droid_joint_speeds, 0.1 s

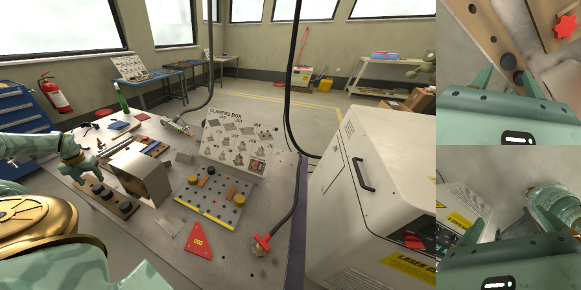R joints 49 120 -53 129 -101 84 -75, 267 -480 252, -1 0 -100, -91 42 1, 110. L joints 69 102 -102 65 -83 67 -14, 195 748 92, 0 0 -100, 76 -65 0, 64. Torso joints 307. Base. Head 33 37. Camera 151 48 607, 67 44 -60, 55 -84 0

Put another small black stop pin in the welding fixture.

[0.00, 0.00, 0.00, 0.01, 0.00, 0.00, 0.00, 0.00, 0.00, -0.09, -0.17, -0.08, 0.18, -0.17, -0.02, 0.42, 0.000, 0.000, 0.000, 0.00, 0.00, 0.00]
